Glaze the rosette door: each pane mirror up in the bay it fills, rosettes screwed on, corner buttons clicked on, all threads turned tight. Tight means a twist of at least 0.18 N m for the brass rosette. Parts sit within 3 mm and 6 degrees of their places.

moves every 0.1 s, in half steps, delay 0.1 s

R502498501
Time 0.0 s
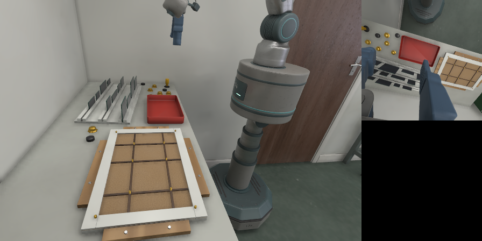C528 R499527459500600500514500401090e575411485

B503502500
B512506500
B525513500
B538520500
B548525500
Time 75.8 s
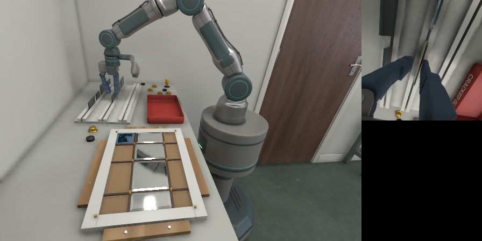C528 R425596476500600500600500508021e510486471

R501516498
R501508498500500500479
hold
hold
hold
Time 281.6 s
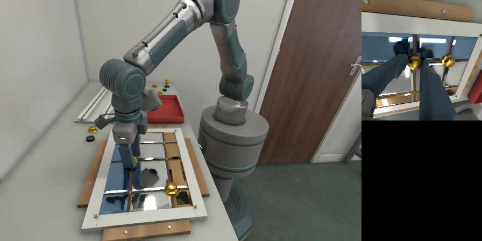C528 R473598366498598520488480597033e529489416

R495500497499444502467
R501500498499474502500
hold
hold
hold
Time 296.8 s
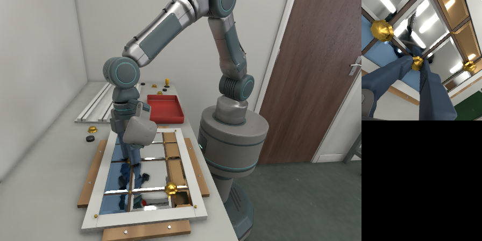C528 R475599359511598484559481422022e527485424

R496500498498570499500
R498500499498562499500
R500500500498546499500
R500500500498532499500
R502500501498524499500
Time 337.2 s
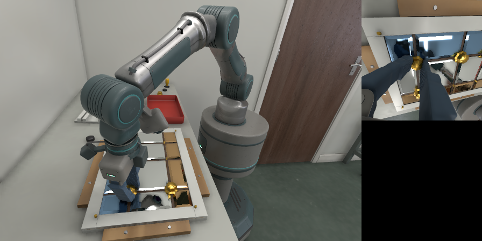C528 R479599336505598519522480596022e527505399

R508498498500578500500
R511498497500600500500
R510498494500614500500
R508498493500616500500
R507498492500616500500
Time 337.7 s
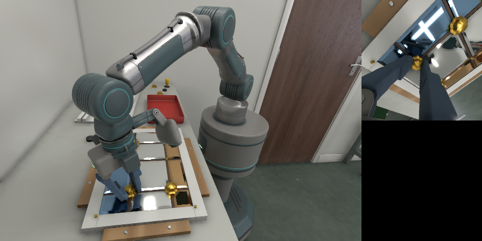C528 R481599334517598510585481548022e524505401

R505498491499616497500
R503498490499616497500
R500498491499612497500
R500498496500586500500
R501498498498560499500
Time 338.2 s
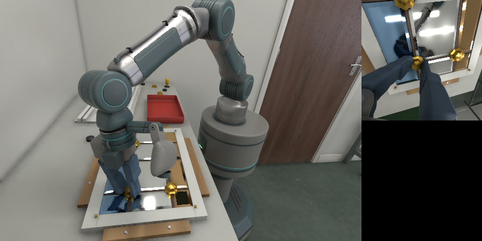C528 R481599331518598493592480466022e524501405

R502498501498542499500
R502498501499540497500
R502498501501540498500
R502498501501542498500
R500498500500554500500
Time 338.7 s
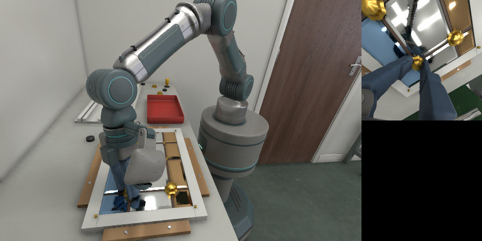C528 R480599330514598486571480432022e526497408

R498498499498568499500
R498498499498572499500
R498498499499564497500
R500498500499548497500
R502498501498532499500
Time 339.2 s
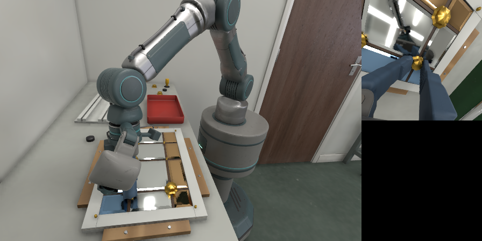C528 R478599330505598481527480406022e528494410

R502498501500522500500
R502498501498520499500
R502498501498520499500
R502500501498524499500
R502500501498536499500
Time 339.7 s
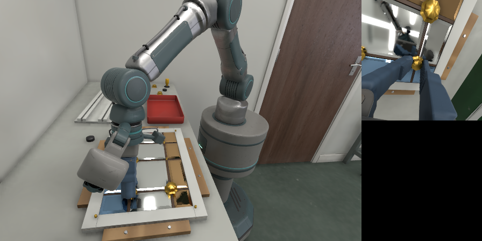C528 R478599330502598480510480402022e529493410

R499500502498550499500
R499500502498560499500
R499500502498562499500
R498500504498562499500
R498500504498558499500
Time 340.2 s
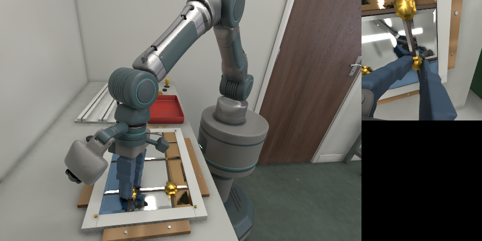C528 R476599330492598482464480409022e531492410

R499500502498546499500
R502500501498532499500
R502500501498524499500
R502498501500494500500
hold
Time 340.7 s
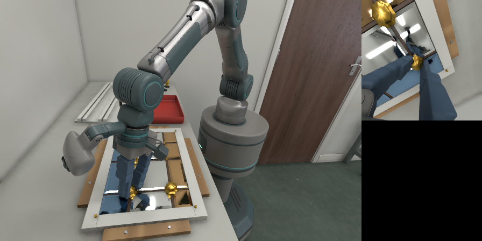C528 R475599330489598484444480420022e532492410

hold
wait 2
R501498503499506502500
R501498503499512502500
R501498503497512501500
hold
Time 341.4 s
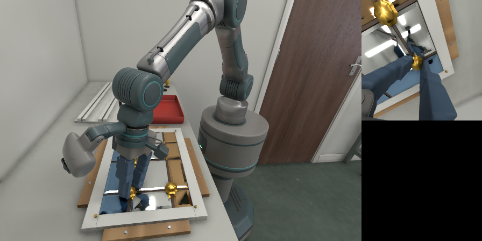C528 R475599330488598485444481420022e532492410

hold
R502498501500502500511
hold
R502496501
hold
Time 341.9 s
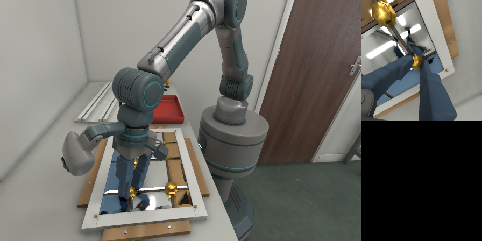C528 R475599330488598484443481421032e532492410

hold
hold
R501494503
R501482503
R499468506500502500504
R495452529499508502500
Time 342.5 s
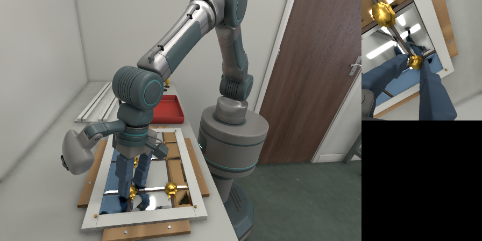C528 R475596330488598484442480421033e533491411

R494448561499512502508
R492444598499516502500
R490452622501518503500
R490468636502516501500
R493484639502510501500
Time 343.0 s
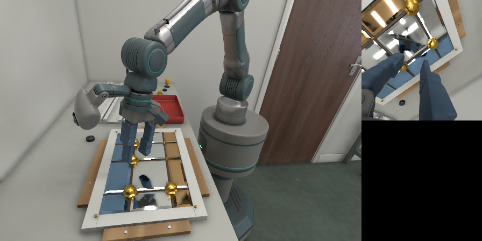C528 R473586351485598485433479428041e537481423

R491494643502508501500
R491498643502506501500
R491500643502506501500
R491500643502506501500
R492498644504508502500
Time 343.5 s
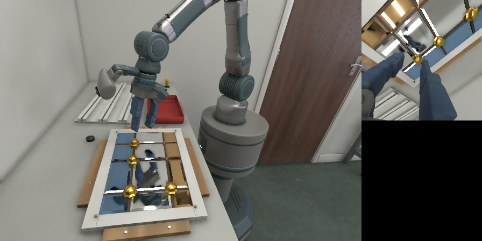C528 R471585389483598486429478433041e546470446

R490498645504508500500
R491500643503508499500
R490500645502508501500
R490500645504506502500
R490498645504506502500
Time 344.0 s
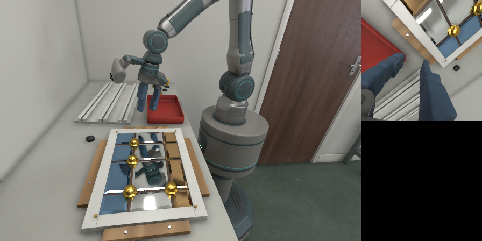C528 R469585424481598488425478438041e553466459

R491500643502506501500
R491500643502508501500
R491500643504508500500
R491500643504508500500
R491498643504506502500
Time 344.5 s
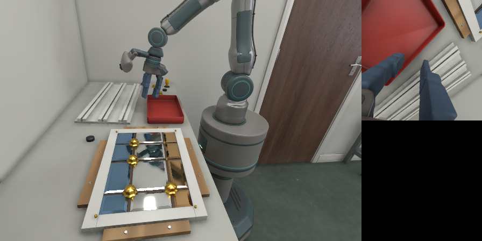C528 R467585459480597489421478442041e556465467

R490498645504506502500
R490500645503508499500
R488500644503508499500
R488500644504508502500
R491498643504506502500
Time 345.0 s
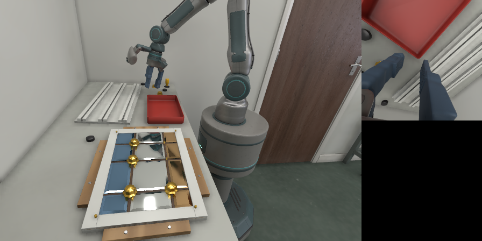C528 R464585495479597491418477447041e551467475

R491500643504506502500
R489502642503508499500
R489512642503512499500
R489524637504514502500
R491538625504518502500
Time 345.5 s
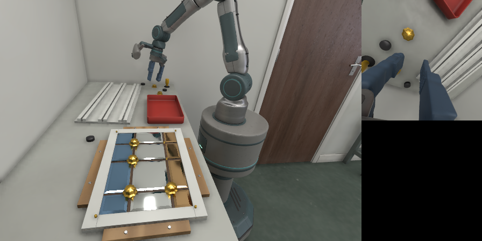C528 R462588530478597493414477454041e541472489

R493544605504518502500
R495542568504512502500
R497534535504506502500
R499520511
hold
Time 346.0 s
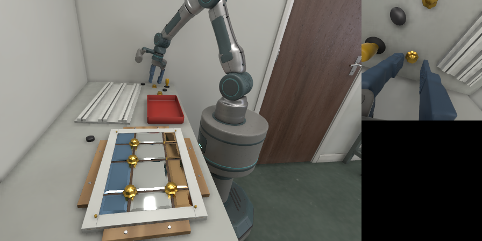C528 R461597545476597496411477461041e535477499

hold
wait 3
R502498496
R500498496
hold
R501496498
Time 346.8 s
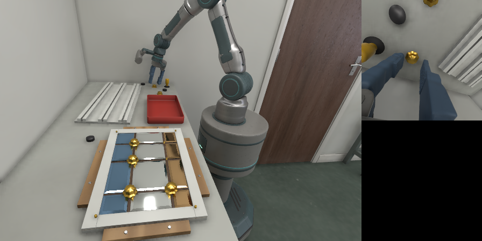C528 R461598545476597496411477461041e535477499

hold
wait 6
R509504500503502499490
R514512503
R514520503
R511522501500502500500
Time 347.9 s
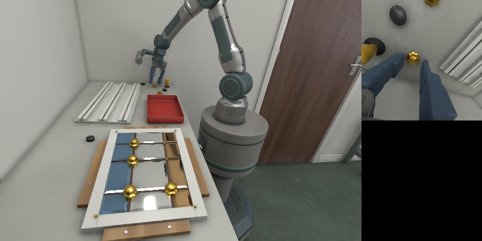C528 R462599545477597498410478462031e535477499

R505518498
R503510499500500500489
hold
hold
R501500498
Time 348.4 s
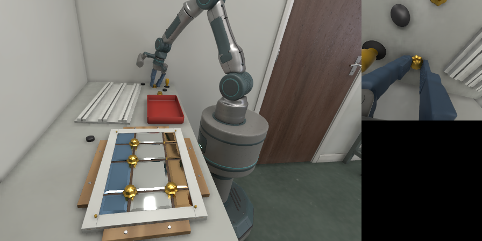C528 R463603545477597498410478462024e534478500

R501498498500500500494
R501486498
R502472492500496500500
R509464466502478501500
R517464432502456501500
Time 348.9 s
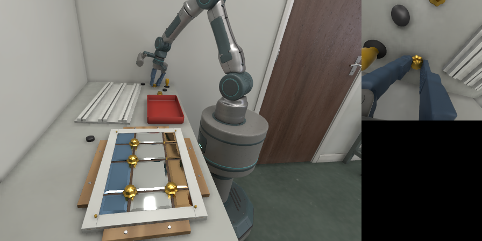C528 R463601545477597497410478461024e535477499

R524468397500432500500
R528472377498414499500
R532476365498406499500
R533476363498402499500
R535476369498398499500
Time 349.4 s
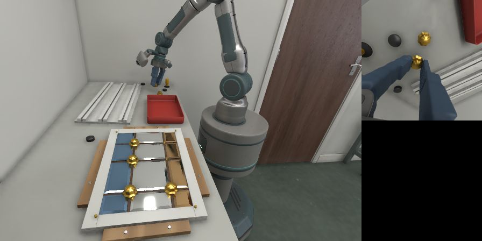C528 R469593517483597485454478414024e543470485

R534480375499394497500
R532484387497394496500
R529486397497394496500
R525488411496394498500
R524492418498392499500
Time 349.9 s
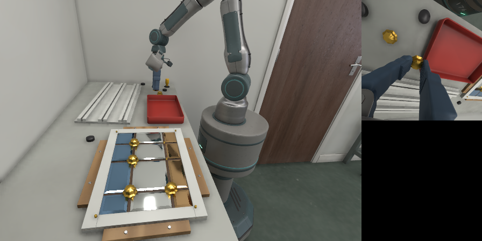C528 R476589489503597478539478411023e545468476

R524494422498392499500
R523494424500394500500
R522492426500394500500
R520492425500394500500
R520492425499394497500
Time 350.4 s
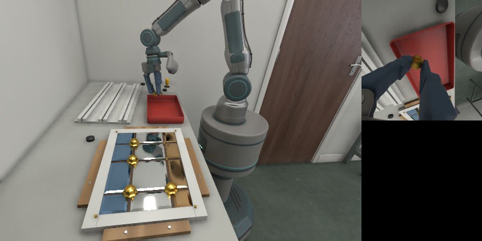C528 R481588470520597489595478478023e544468469

R520494426499396497500
R520494426498396499500
R518494425500396500500
R517494423500394500500
R517494418498394499500
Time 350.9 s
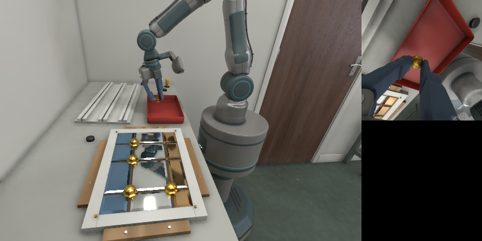C528 R485587452522597510575477562023e546468460

R519496410498396499500
R522498401497396501500
R524502385497396501500
R524504376498398499500
R525506370498402499500
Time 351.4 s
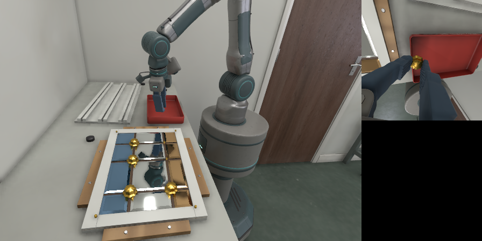C528 R490587426506597524495477597023e550468451

R526508368498406499500
R526506377497414501500
R522508393496426500500
R513512430496450500500
R506516464496474498500
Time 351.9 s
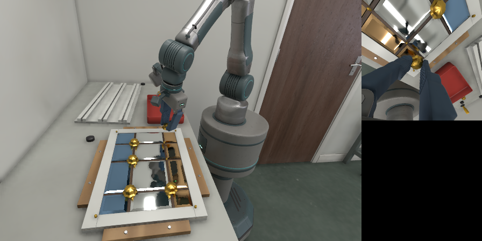C528 R495589396489597522430477568023e551470440

R503512490498490499500
R501504498
hold
hold
hold
hold
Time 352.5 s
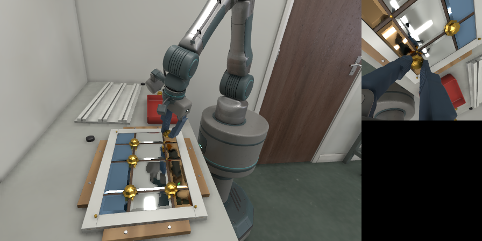C528 R495592393487597520425477562023e551470439

R502498505
hold
hold
R501496503
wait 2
R501498503500500500490
hold
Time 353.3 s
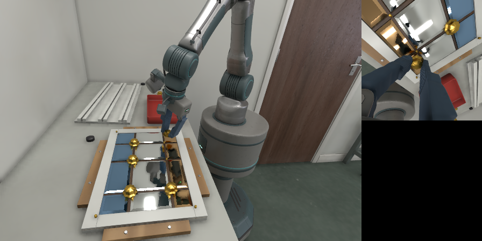C528 R495592394488597520425477562023e551470439

hold
R504496502
hold
hold
hold
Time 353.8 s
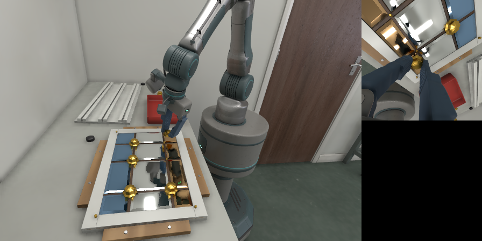C528 R495592394488597520425477562023e551470439

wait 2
R494506494
R487514486
R486520483498500499500
R489520487
R496514495497500501500
R498510499
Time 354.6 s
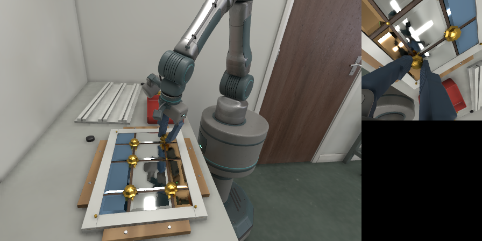C528 R493596391488597520425478563023e547473435

R502506501
R502508501500504500500
R505510503500522500500
R507510504500548500500
R511510506500580500500
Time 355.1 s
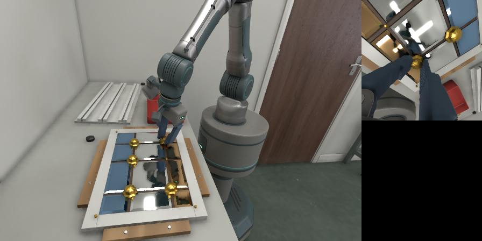C528 R493597391490597520431478569023e546473434

R513510505500602500500
R514510503500614500500
R516510500500618500500
R515510497501618498500
R514510496501618498500
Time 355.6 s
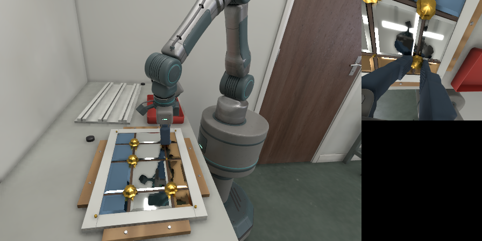C528 R496597391509598520512479597023e541475433

R513510493501618498500
R511508492501618498500
R510506490500618500500
R508506489500618500500
R505504487498618499500
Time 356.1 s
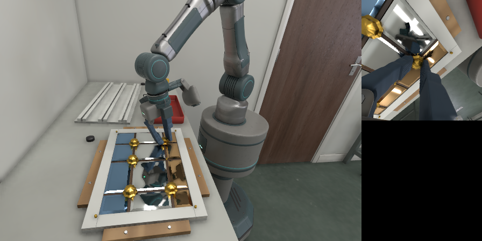C528 R498597389522597505584478551022e539475436

R502504488498618499500
R498504487498618499500
R495504488498618499500
R492504489498618499500
R491504491500618500500
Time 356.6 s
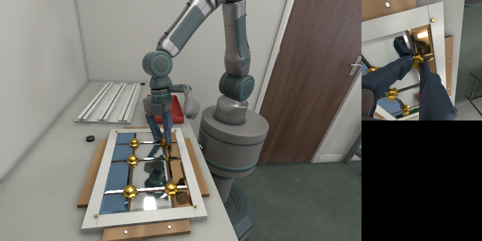C528 R497597385514597482582478447022e544471443

R489502494500618500500
R489502496498616499500
R487500500498610499500
R487500502498604499500
R489498503497590501500
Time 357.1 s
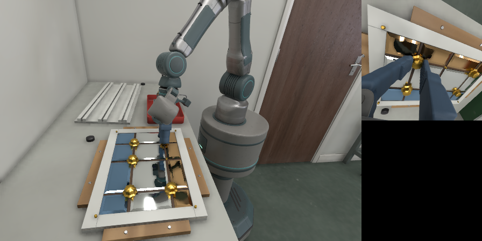C528 R494597384494598479502479402022e549469445

R492498502497574501500
R495498502497548501500
R497498501499524502500
hold
hold
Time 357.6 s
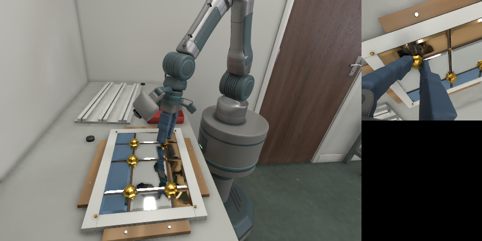C528 R492597385484597484459479411022e551469445

hold
R500494500
R500492500
hold
hold
R502496501500500500500
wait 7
R502498501500500500512
hold
hold
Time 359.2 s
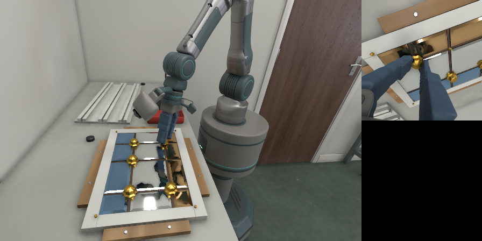C528 R492597385484597484459479412034e551469445

hold
R504498502498494499500
R506498497498474492500
R510500494499448486500
R513500493501420489500
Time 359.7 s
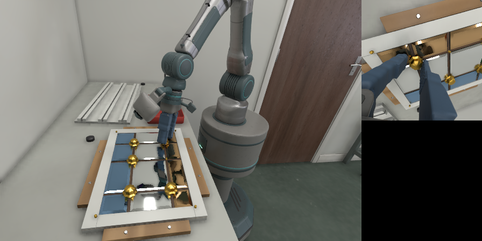C528 R493598384492598481473480406034e549469444

R517498498500400496500
R519496503500388500500
R517496507500386500500
R515498510500386500500
R514500512501386498500
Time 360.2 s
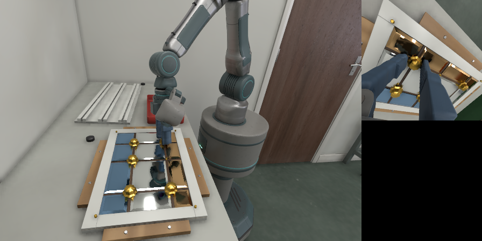C528 R497598384511598484559480422034e544471442

R512498516500386500500
R510498515500386500500
R507496517500386500500
R504498518502388501500
R498498520502388501500
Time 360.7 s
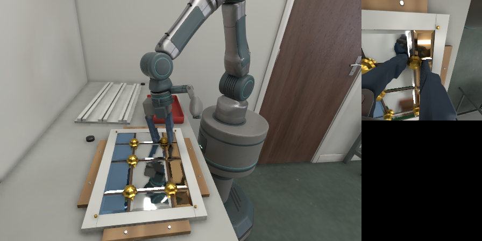C528 R499598388520598501598480506034e541474437

R497498519502388501500
R493498517502386501500
R492498514502386501500
R490498510500388500500
R486498508500388500500
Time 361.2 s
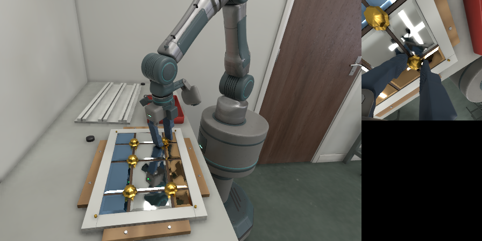C528 R497598391511598516557480580034e541474434

R485498506502388501500
R487498502502392501500
R490498497499412502500
R493500496499436502466
R496500498499466502500
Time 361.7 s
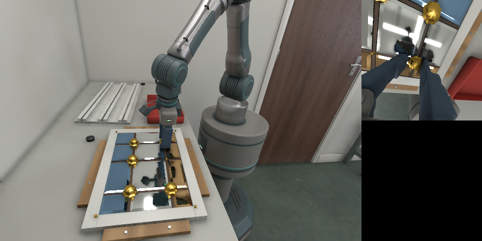C528 R494598391495598519476480595034e545474434

hold
hold
R501498503500506500500
R504498502500526500500
R507498504500552500500
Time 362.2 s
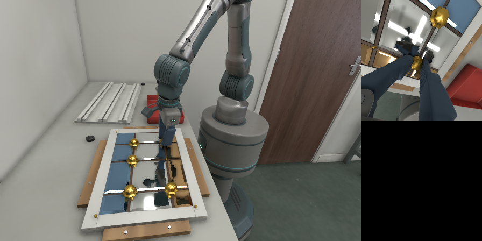C528 R494598391494598519472480594022e545473434

R511498501500584500500
R513498500500606500500
R514498499500618500500
R513498498500618500500
R512498495500618500500
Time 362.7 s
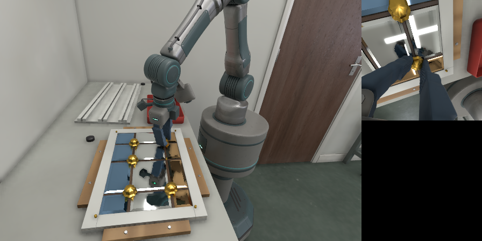C528 R496598390510598517553480582022e541475433

R510498494500618500500
R509498491498620499500
R507498490498618499500
R505498491498618499500
R503498490500618500500
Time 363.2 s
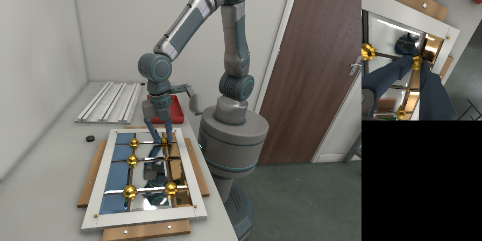C528 R498598387519598499598481498022e540474437

R500498491499620497500
R498498492499618497500
R495498493498618499500
R494498494500618500500
R492498498498620499500
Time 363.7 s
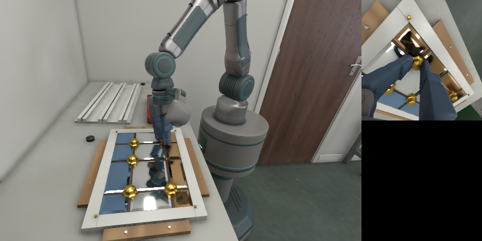C528 R496598385511598484557480420022e543472441

R491498500498618499500
R492498502498614499500
R494498503498608499500
R493498505498604499500
R494498506498602499500
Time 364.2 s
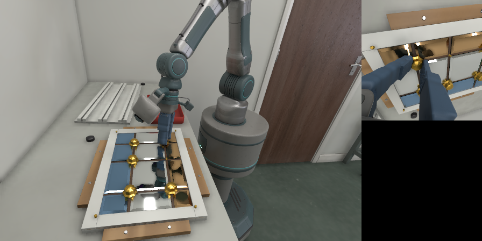C528 R493598385491598482457480412022e549469444

R495498509500600500500
R497498510500598500500
R497498510498600499500
R499498511498604499500
R500498512500606500500
